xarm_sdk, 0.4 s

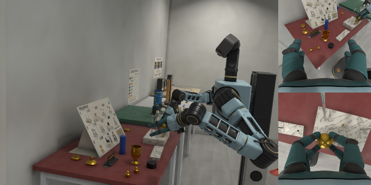R 414 -251 121, 36 12 -92, 24 -97 -3, 19, tips 20 -17 130, 19 18 130, -19 18 130, -19 -17 130. L 334 324 259, 62 -62 -49, -68 -73 6, 112, tips 19 66 131, 19 -66 131, -19 -66 131, -19 66 131. Base. Camera 167 1550 587, 23 -96 -14, -97 -24 6
right.set_servo_cartesian([413.8, -251.4, 120.7, -178.1, -22.4, 13.2])
right.set_gripper_position(141)
right.move_thumb(19.6, -16.8, 129.5)
right.move_index(18.6, 17.9, 130.4)
right.move_middle(-18.6, 17.5, 130.3)
right.move_ring(-18.6, -17.4, 130.1)
left.set_servo_cartesian([333.8, 324.4, 258.8, 173.4, -60.7, -37.5])
left.set_gripper_position(850)
left.move_thumb(18.6, 66.1, 131.0)
left.move_index(18.6, -66.2, 131.0)
left.move_middle(-18.6, -66.2, 131.0)
left.move_ring(-18.6, 66.2, 131.0)
base.move(0.0, 0.0, 0.0)

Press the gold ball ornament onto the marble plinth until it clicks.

right.set_servo_cartesian([474.0, -310.1, 110.3, -180.1, -24.6, 1.2])
right.set_gripper_position(28)
right.move_thumb(18.5, 6.5, 118.2)
right.move_index(18.6, -19.8, 106.5)
right.move_middle(-18.6, -18.8, 107.9)
right.move_ring(-18.6, 19.4, 107.2)
left.set_servo_cartesian([334.5, 324.5, 258.6, 173.5, -60.6, -37.5])
